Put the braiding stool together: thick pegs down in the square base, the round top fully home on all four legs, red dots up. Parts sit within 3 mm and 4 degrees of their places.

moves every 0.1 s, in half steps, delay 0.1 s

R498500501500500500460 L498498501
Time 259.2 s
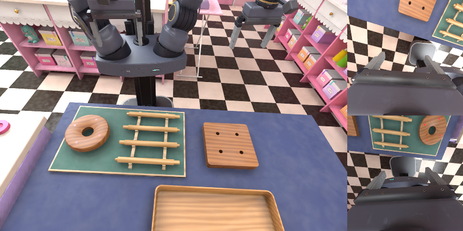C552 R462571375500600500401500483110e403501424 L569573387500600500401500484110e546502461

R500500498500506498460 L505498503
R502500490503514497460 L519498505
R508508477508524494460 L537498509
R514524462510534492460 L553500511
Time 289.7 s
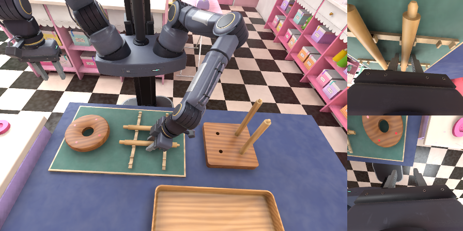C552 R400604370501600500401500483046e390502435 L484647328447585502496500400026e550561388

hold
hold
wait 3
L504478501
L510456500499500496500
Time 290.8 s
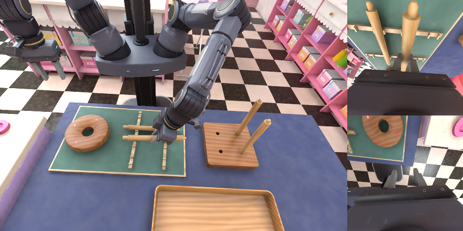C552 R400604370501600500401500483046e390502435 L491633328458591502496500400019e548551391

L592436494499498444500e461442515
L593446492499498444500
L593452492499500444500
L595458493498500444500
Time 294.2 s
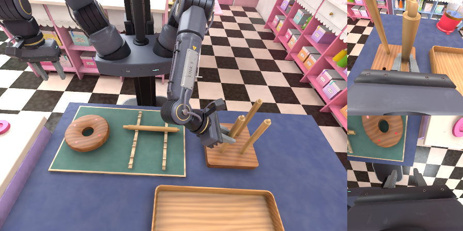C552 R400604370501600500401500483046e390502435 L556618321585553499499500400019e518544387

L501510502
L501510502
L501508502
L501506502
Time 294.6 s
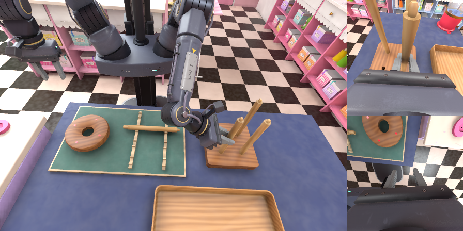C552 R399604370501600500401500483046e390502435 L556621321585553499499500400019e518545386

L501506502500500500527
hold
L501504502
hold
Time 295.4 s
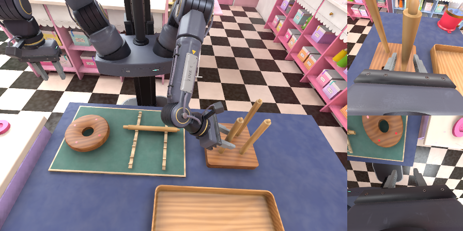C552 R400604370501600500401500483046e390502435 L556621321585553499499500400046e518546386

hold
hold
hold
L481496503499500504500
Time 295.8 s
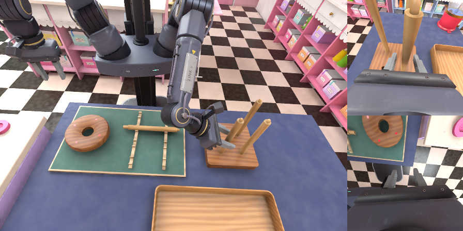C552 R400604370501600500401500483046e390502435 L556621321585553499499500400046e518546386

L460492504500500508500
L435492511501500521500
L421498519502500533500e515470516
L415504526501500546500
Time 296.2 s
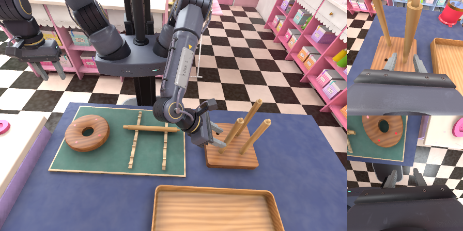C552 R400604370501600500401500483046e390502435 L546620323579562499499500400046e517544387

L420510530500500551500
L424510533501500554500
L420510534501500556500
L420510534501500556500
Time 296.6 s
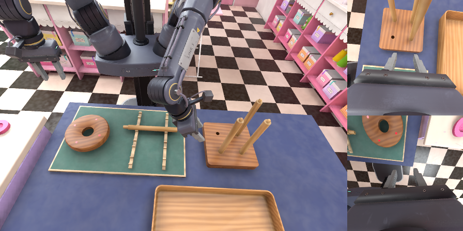C552 R400604370501600500401501483046e390501435 L528622329552586499498500400046e524535392

L422510532501500554500
L422508532502502556500
L422510532502502556500
L424510533501500554500e562510515
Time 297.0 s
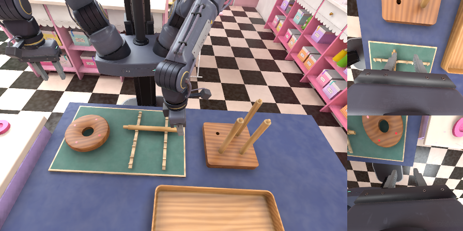C552 R400604370501600500401501483046e390501435 L512624335514599500497500400046e534531397

L424510533501500554500e563518512
L426508533501500556500
L428506532501500554500
L436512527502500550500
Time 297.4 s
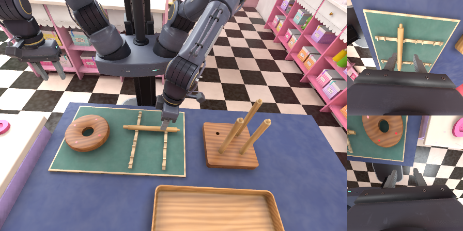C552 R400604370501600500401501483046e390502435 L496626341476597500497500400046e546533400

L445518523501500544500
L461530517500500533500
L474534512501500523500
L488530507501500513500
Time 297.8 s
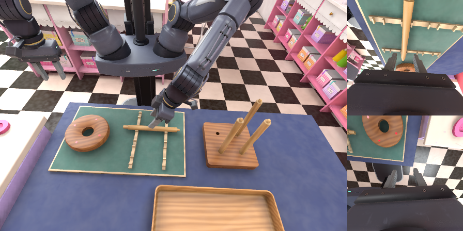C552 R400604370501600500401500483046e390502435 L485631345451587501497500400046e555541400

L495520503
L500510502
hold
L501500502
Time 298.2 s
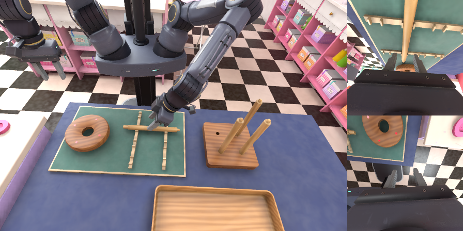C552 R400604370501600500401500483046e390502435 L484635346447585501497500400046e557546398

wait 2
L500512502500500502500
L500528502
L501540504
L501540502e503532486
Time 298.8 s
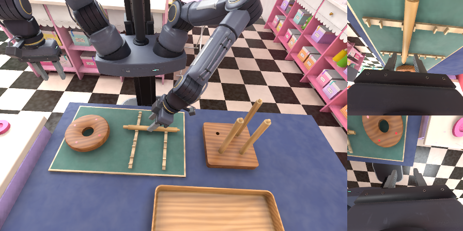C552 R400604370501600500401500483046e390502435 L484638346447585502497500400046e558548397

L501536502500502500500
L500526502
L500516502
L500508502
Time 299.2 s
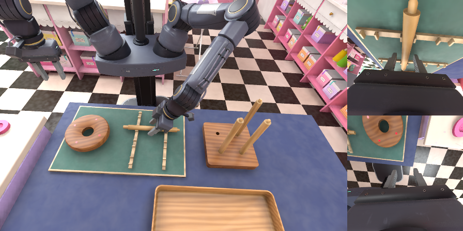C552 R400604370500600500401500483046e390501435 L484646346447585502496500400046e558553395

hold
hold
L501500502500500500460
L500500502500500500460
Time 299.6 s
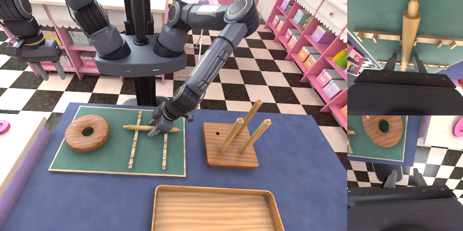C552 R400604370501600500401500483046e390501435 L484647346447585502496500400046e558554395

L500498502500500500460
L500498502500500500463
hold
hold
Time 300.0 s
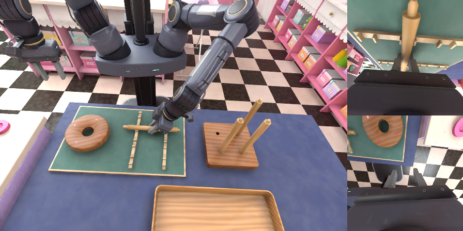C552 R400604370501600500401500483046e390501435 L484647346447585502496500400019e558554395

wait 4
L503478503500500498500
L510456502499500496500
L525434500497500487500
L544424499496502474500
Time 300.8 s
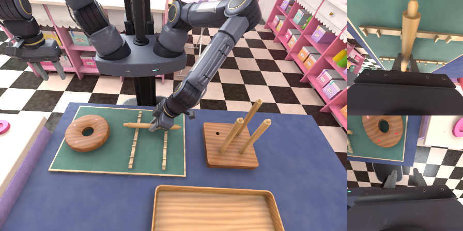C552 R400604370501600500401500483046e390501435 L486641346449586502496500400019e558550396

L567422496495504462500e469416533
L583428496494506451500e463422534
L594436495493506445500e459428533
L594444495493504445500e456442526
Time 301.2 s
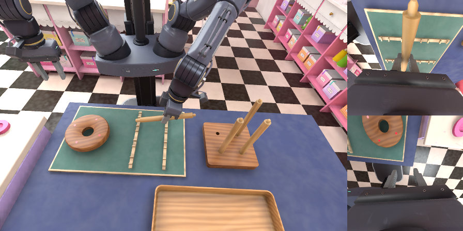C552 R400604370500600500401500483046e390502435 L500626345476597499493497400019e552533403

L594452495494504443500e457452522
L592460496493506445500
L590464494493506445500
L592468494492506442500
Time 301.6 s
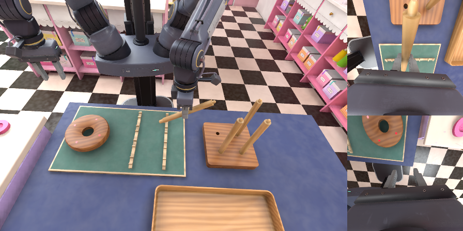C552 R400604370500600500401500483046e390502435 L519617344515599494488496401019e544523408

L592472494492506442500
L588476495493504445500
L588478495493504445500e472500489
L583480496493504445500e473506485
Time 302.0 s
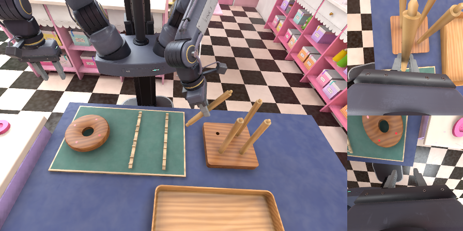C552 R400604370500600500401500483046e390502435 L538611342552585488483497401019e536519409

L573486498494504451500
L563492497495504455500
L546504497496504466500
L531514499496504474500
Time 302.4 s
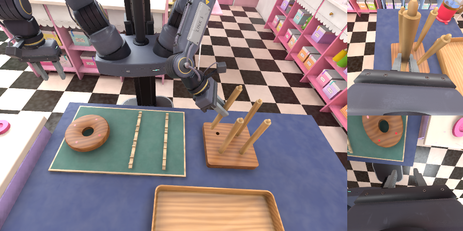C552 R400604370500600500401500483046e390502435 L553609341577562483479499402019e531520406

L518518500498502485500
L508516502500500494500
L503510503500500498500
hold
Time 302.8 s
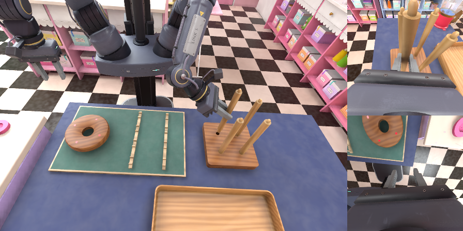C552 R400604370501600500401500483046e390502435 L556612341582554482478500402019e528524402

hold
hold
L500500500
L502504500
L501508502
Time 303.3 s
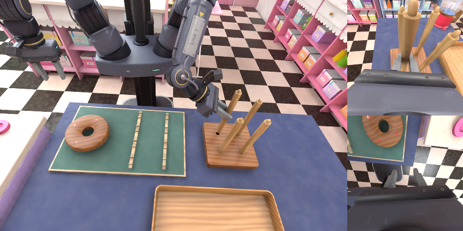C552 R400604370501600500401500483046e390502435 L556613341582554482478500402019e528524402

L501510502
L501510502
L501510502
L500508502
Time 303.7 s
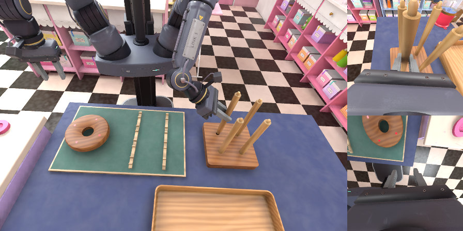C552 R400604370501600500401500483046e390502435 L556615341582554482478500402019e528525401

L500508502
L501510502
L501512502
L501510502
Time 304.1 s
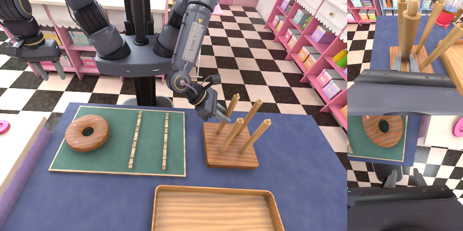C552 R400604370501600500401500483046e390502435 L556617341582554481478500402019e527526399

L501510502
L501510502
L501510502
L501510502
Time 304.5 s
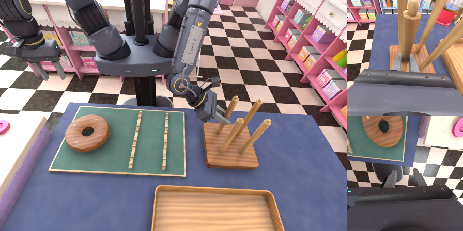C552 R400604370501600500401500483046e390502435 L556620341582554481478500402019e527528398

L501510502
L501508502500500498500
L501506502500500500527
hold
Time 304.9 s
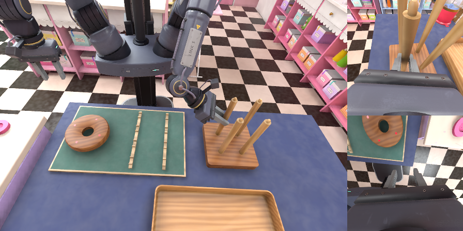C552 R399604370501600500401501483046e390502435 L556621341583553481478500402019e526529397

hold
hold
hold
hold
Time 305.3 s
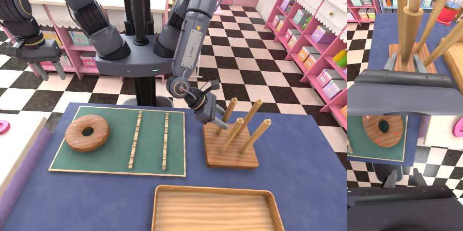C552 R400604369501600500401500483046e390502435 L557622341582554482478500402046e527529397

hold
hold
hold
hold
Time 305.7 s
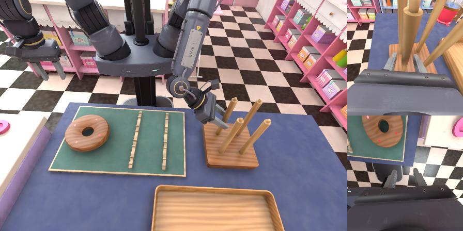C552 R400604370501600500401500483046e390502435 L556622341582554482478500402046e527529397

hold
hold
hold
hold
L480494505500502500500
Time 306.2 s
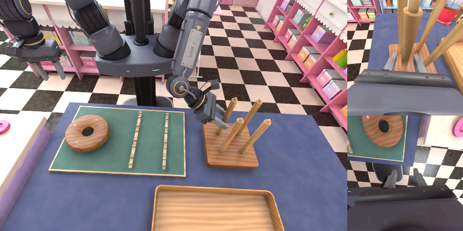C552 R400604370501600500401500483046e390502435 L556622341582554482478500402046e527529397

L459490508503504503500
L432490508506508508500
L412494507509514513500e486488507
L391498506514518518500e486490507
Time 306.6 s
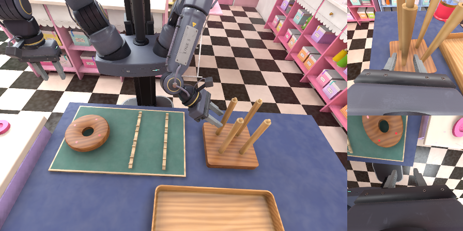C552 R400604370500600500401500483046e390502435 L548621342580556480475502403046e524527398

L380502503519522523500e484492504
L378506501519526523500e483496502
L374508502520528526509e484500498
L371508503520526526500e483506494
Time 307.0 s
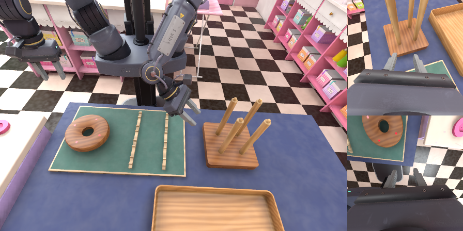C552 R400604370501600500401500483046e390502435 L525621342568570476460508409046e521525399

L374506502520526526519e482512489
L376506502520526526500e481516485
L372508501520528526513e480522483
L374508502520528526500e477528478
